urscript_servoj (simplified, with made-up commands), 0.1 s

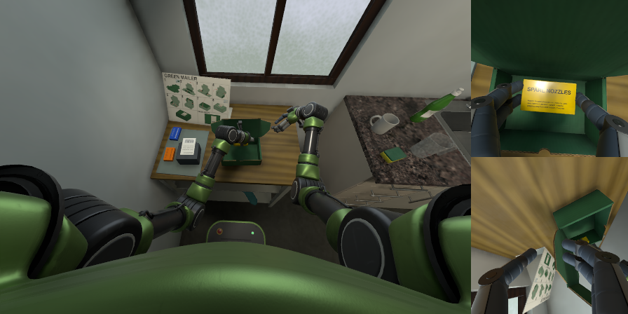R joints 11 23 84 25 -70 -157, 673 -199 170, 5 62 -78, -94 29 16, 39, tips 0 -28 146, 12 28 146, -12 28 146. L joints -21 10 96 28 -69 104, 598 -6 114, 44 3 -90, 6 -100 0, 76, tips 0 46 145, 12 -47 147, -12 -47 147. Torso joints 677. Base. Camera 99 2 864, 47 2 -88, 4 -100 0
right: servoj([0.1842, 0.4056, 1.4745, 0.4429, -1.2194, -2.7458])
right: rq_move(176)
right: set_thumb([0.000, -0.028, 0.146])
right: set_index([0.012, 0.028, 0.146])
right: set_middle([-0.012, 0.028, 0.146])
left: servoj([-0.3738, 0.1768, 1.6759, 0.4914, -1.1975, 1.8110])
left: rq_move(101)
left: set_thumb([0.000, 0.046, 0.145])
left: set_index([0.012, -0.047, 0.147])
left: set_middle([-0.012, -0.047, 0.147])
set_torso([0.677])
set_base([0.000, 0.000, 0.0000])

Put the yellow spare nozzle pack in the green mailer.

right: set_thumb([0.000, -0.029, 0.146])
left: servoj([-0.3690, 0.1879, 1.6386, 0.5029, -1.1936, 1.8058])
left: rq_move(131)
left: set_thumb([0.000, 0.036, 0.145])
left: set_index([0.012, -0.039, 0.147])
left: set_middle([-0.012, -0.038, 0.147])
set_base([0.000, 0.000, 0.0002])
